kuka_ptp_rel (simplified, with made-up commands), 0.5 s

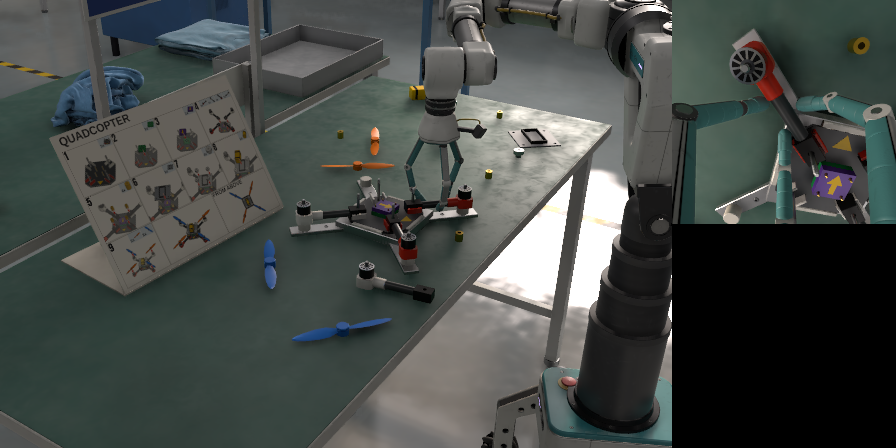R joints 94 40 -99 136 83 -85 49, 417 -72 37, -2 -1 -100, 68 74 -2, 34, tips 0 -25 199, 19 10 198, -21 13 199. Torso joints 294. Base. Camera 424 1435 817, 12 -87 -49, -99 -13 0

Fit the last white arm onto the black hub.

PTP_REL {A1 2.28, A2 0.19, A3 2.32, A4 0.42, A5 3.92, A6 -1.40, A7 -0.11}
GRIP(37.5)
SET_index({index_x 1.3, index_y 1.3, index_z 0.7})
